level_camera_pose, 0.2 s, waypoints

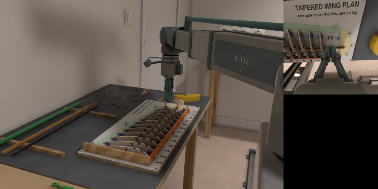R 110 325 1051, 0 100 0, 39 0 92, 3. Camera 397, 1 29 96, 100 -2 0
R527581513500600500539500592003

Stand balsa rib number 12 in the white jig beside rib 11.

R528584512500600500538500592000
